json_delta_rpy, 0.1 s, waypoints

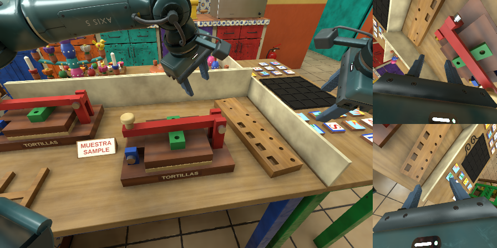R 528 -146 229, 52 8 -85, 86 -9 51, 70. L 524 149 228, 50 -10 -86, -75 44 -49, 51. Base. Head 20 38. Camera 111 29 425, 74 27 -61, 34 -94 0

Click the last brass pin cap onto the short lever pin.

{"right": {"position": {"x": 0.1, "y": 1.0, "z": 0.1}, "rotation": {"roll": 0.2, "pitch": 0.4, "yaw": -0.2}}, "left": {"position": {"x": -16.7, "y": 18.6, "z": -10.1}, "rotation": {"roll": 10.5, "pitch": 4.9, "yaw": -18.8}, "grip": 0.42}, "base": {"forward": -0.3, "left": 0.0, "turn_left": 0.0}, "head": {"pan": -0.9, "tilt": 0.2}}
